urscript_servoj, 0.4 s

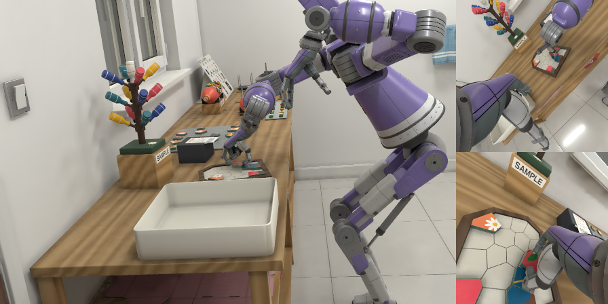R joints 107 -13 -94 75 44 -95 107, 485 184 21, -9 3 -100, 95 -30 -10, 21, tips 17 22 107, 17 70 108, 6 46 63, -10 43 56. L joints 101 134 -43 134 116 -80 -4, 231 412 285, -27 18 -94, -94 16 30, 96, tips 15 12 123, 21 -106 124, 4 -106 125, -12 -107 122. Torso joints 318. Base. Camera 249 1895 560, 15 -95 -27, -99 -12 -11
servoj([1.8649, -0.2353, -1.6449, 1.3029, 0.7712, -1.6529, 1.8677]) # right
rq_move(200) # right
set_thumb([0.017, 0.022, 0.107]) # right
set_index([0.017, 0.070, 0.108]) # right
set_middle([0.006, 0.046, 0.063]) # right
set_ring([-0.010, 0.043, 0.056]) # right
servoj([1.7574, 2.3340, -0.7467, 2.3418, 2.0306, -1.3888, -0.0654]) # left
rq_move(0) # left
set_thumb([0.015, 0.012, 0.123]) # left
set_index([0.021, -0.106, 0.124]) # left
set_middle([0.004, -0.106, 0.125]) # left
set_ring([-0.012, -0.107, 0.122]) # left
set_torso([0.318])
set_base([0.000, 0.000, 0.0000])

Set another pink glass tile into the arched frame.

servoj([1.8580, -0.2314, -1.6493, 1.3090, 0.7652, -1.6518, 1.8729]) # right
rq_move(241) # right
set_thumb([0.016, 0.032, 0.103]) # right
set_index([0.018, 0.060, 0.104]) # right
